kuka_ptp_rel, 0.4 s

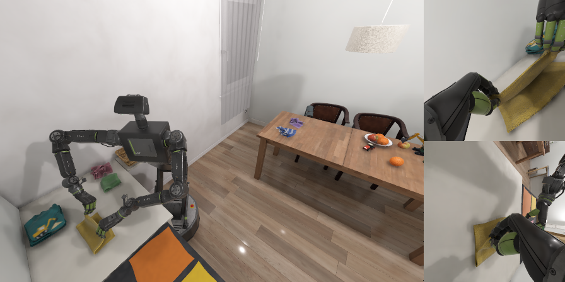R joints -46 103 4 115 -63 18 72, 366 -350 831, 51 -14 -85, -13 96 -23, 0, tips 16 47 121, 22 56 125, 3 56 125, -13 51 121, -28 53 109. L joints 57 13 -97 88 -15 -33 84, 482 -159 832, 36 -39 -85, -58 62 -53, 0, tips 16 -43 123, 22 -56 125, 4 -54 125, -13 -50 122, -27 -52 109. Torso joints 435. Base. Camera 860 539 1774, -81 -10 -58, -10 99 -4

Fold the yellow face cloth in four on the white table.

R: PTP_REL {A1 -11.13, A2 1.88, A3 4.33, A4 -0.05, A5 -0.16, A6 -7.11, A7 -1.25}
L: PTP_REL {A1 -6.74, A2 1.69, A3 1.52, A4 -0.37, A5 -11.39, A6 1.21, A7 4.09}
